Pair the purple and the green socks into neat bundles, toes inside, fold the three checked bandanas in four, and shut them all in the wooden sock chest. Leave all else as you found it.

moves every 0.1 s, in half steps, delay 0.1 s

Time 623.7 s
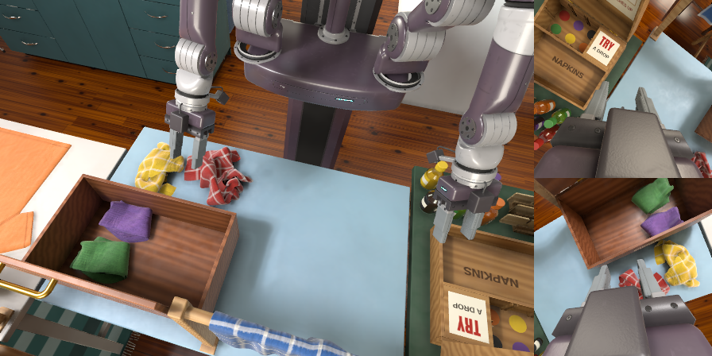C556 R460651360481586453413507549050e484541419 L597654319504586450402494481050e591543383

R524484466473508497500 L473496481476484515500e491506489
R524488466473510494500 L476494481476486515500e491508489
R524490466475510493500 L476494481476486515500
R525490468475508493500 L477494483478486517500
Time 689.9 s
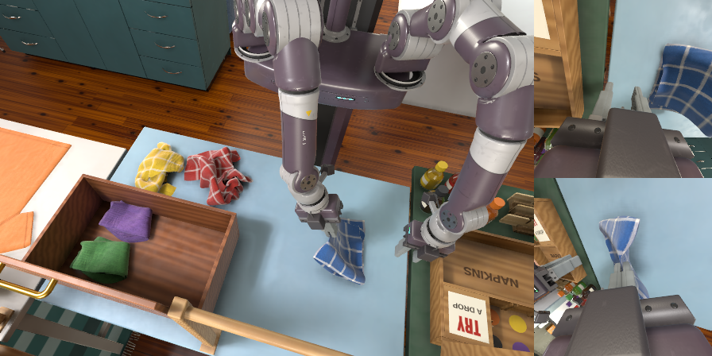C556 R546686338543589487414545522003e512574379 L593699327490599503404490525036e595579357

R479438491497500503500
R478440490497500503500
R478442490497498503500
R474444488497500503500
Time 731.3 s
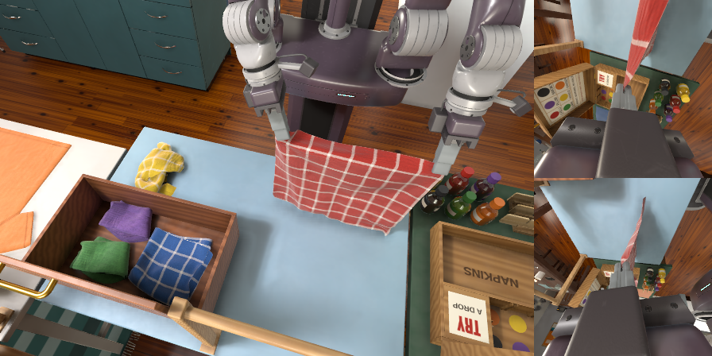C556 R513634364531591474511524596002e496534433 L589634344501595468525531592002e588531415

R488522462 L488522462501500502500e499514448
R490522464500500503500 L488522462e498514449
R490524464 L488522462501500502500e498516449
R488526462500500503500 L490524464e498518452
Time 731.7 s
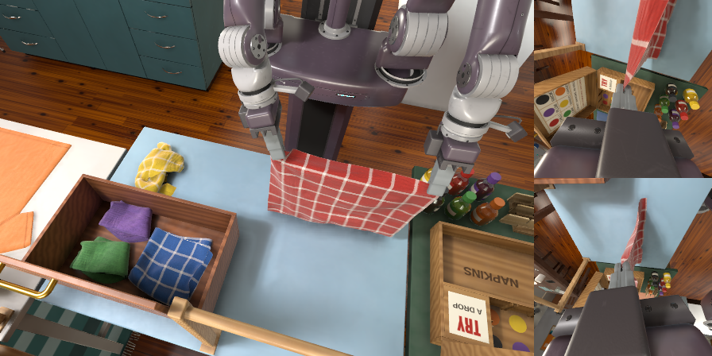C556 R510640355529592474511524597002e495539420 L586640335500595470525529592002e587534401

R487526464500502503500 L490526464e498520452
R488526465498502504500 L490524464500500500500e496520453
R488526465 L490524464e496520456
R490526467500500503500 L490526467e496524456
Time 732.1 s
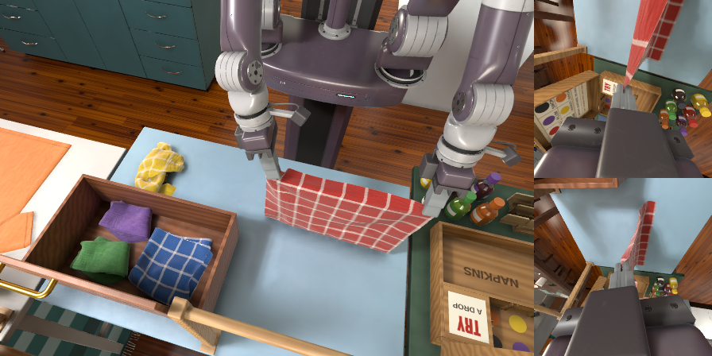C556 R508646347527593474511524596002e494543411 L584646326499596471525528593002e586539390

R490526467500500503500 L490526467501500502500e496524456
R491528465 L491528465e496524456
R490528467500502503500 L491528465
R490528467498502504500 L490528467
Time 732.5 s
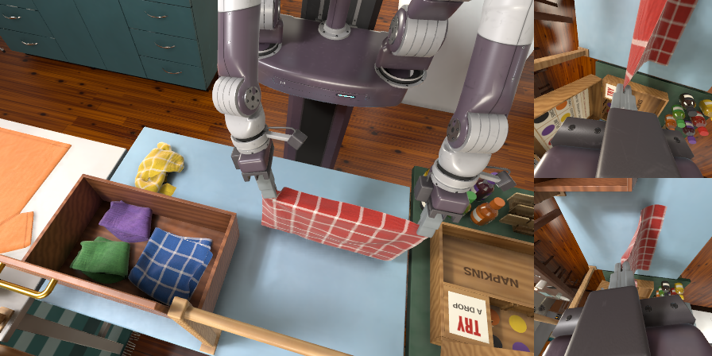C556 R506652339525593474511524597002e494549403 L582652319499596472524527593002e585544381

R490530467498500504500 L490528467500502500500
R490530467498500504500 L490530467
R488530468501502504500 L490530467
R488530468501502504500 L491528468500500500500
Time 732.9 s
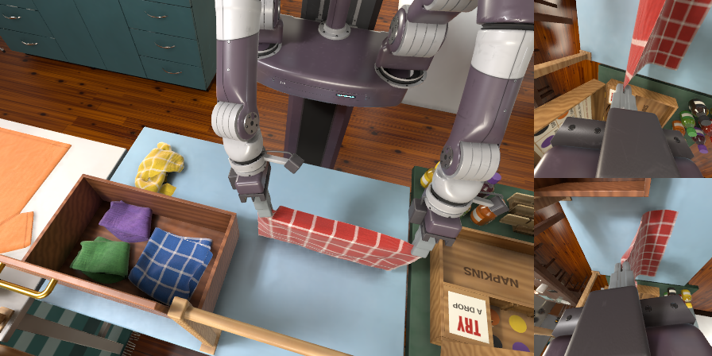C556 R505658332523594474510524596002e493554397 L580658312498596473525527593002e584549375

R491530468500500506500 L491528468
R491530468500500506500 L491530468501500502500
R489530469500502506500 L491530468
R489530469500502506500 L491530468
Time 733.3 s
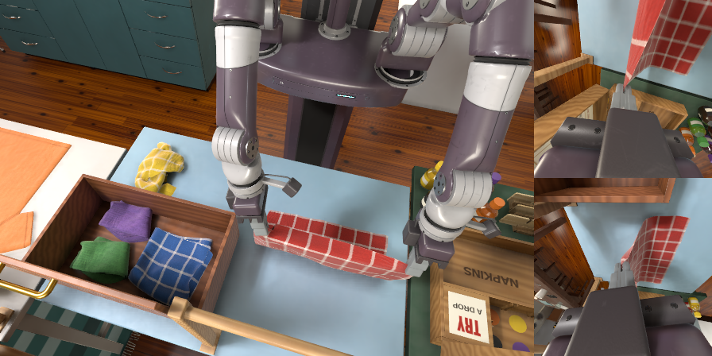C556 R502666324519595475510524597002e493562388 L578666304498597474525526593002e583558365

R489528469500500506500 L489528469
R492526473500500506500 L492526473500500500500
R494520481 L494518481
R495512488500500503500 L495510488
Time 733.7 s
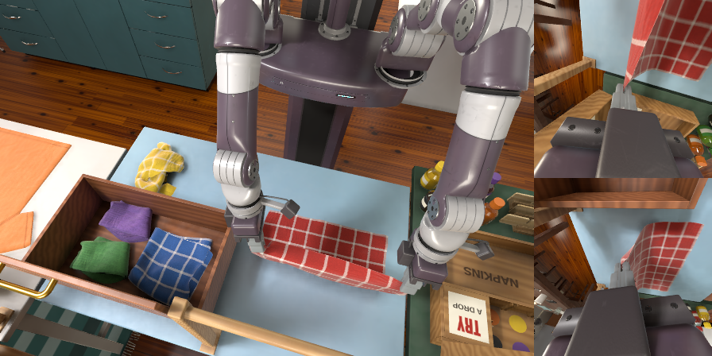C556 R501672318516596475509524597002e493568384 L577672298498597474525525593002e582564361

R497502497500500503500 L497502497
hold
hold
hold
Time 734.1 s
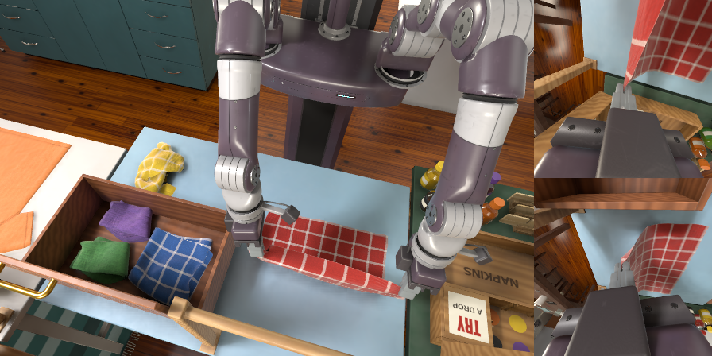C556 R501673317514596475509524597002e493570383 L576672297498597474525526593002e582566360

hold
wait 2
Re500512506 Le499500498
hold
R498498504e499518511 Le499500498
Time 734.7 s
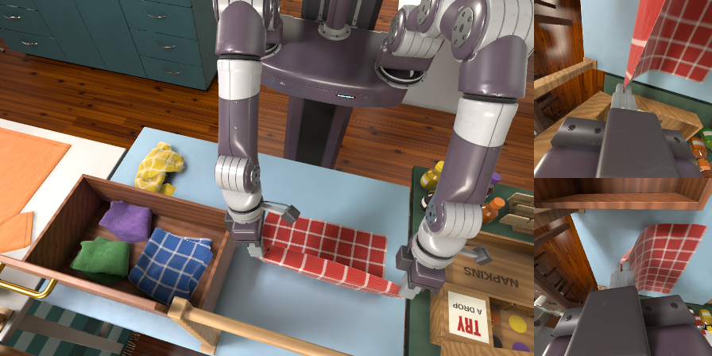C556 R501673317514596475509524597002e493571384 L576673297498597474525526593002e582566360

R500500506500500503500 L501500507
R501506510498500504500 L503504513
R504510517495498510500 L506506522497500500500
R505516527495496515500 L508512533494500500500
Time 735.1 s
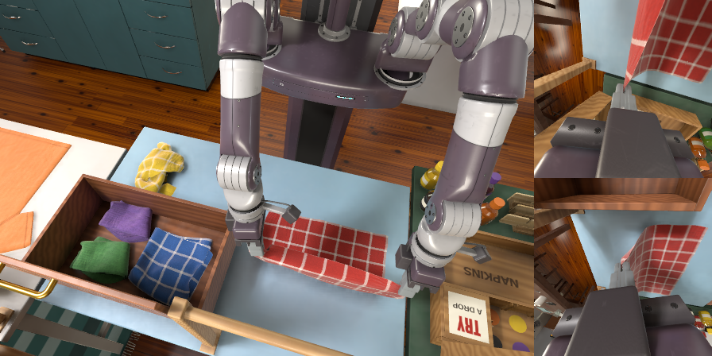C556 R501673317513596475508524597002e494572385 L576673298498597474525526593002e582565360

R508520533495494515500 L509516540494500500500
R509522535493494514500 L510518542494500500500
R507524536492494509500 L509522540494500500500
R509524535494492505500 L507522539493500501500
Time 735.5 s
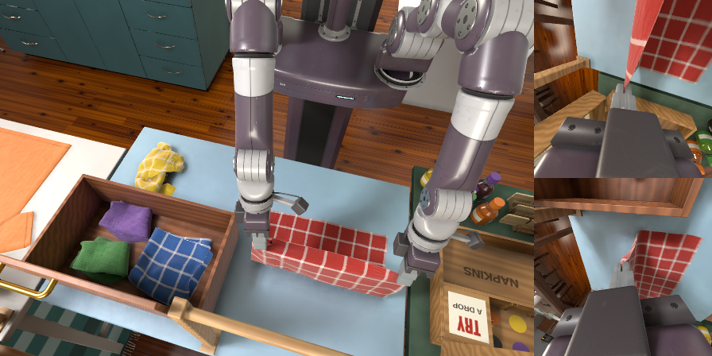C556 R503678324504595470501530595002e498570388 L579677306498595470525530592002e583563362

R509524535494492505500 L509524537493500501500
R507526536493492504500 L510524539493500501500
R509526535493492504500 L510526539493500501500
R509526535493490504500 L509526537493500501500
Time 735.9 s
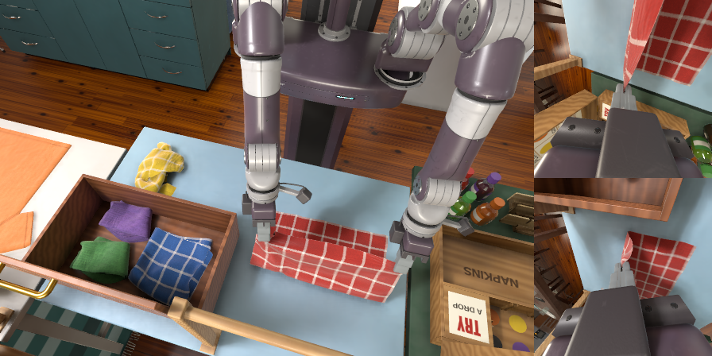C556 R504683330503594465496535594002e500571389 L580682313497594465525534591002e583564362

R509526535491490502500 L507526536492500499500
R509526535491490502500 L506526534492500499500
R510528533491488502500 L507528536492500499500
R510528533491488502500 L509528535493500501500
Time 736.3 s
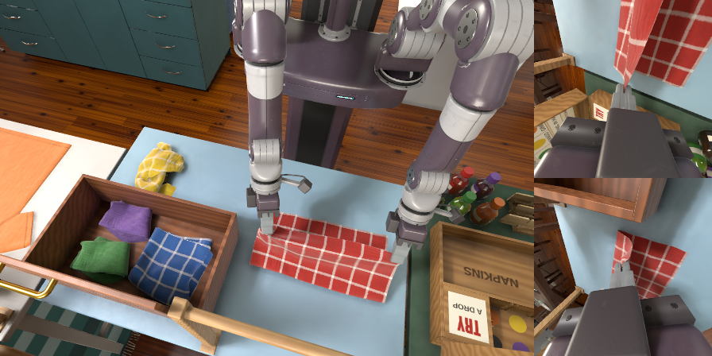C556 R506690338504591459487541590002e501574390 L582689321497591459524540588002e584569360

R510530533491488502500 L508530533493500501500
R509532532491486502500 L508532533491500502500
R508532530490486501500 L508532533491500502500
R506530529492486499500 L506532532491502502500
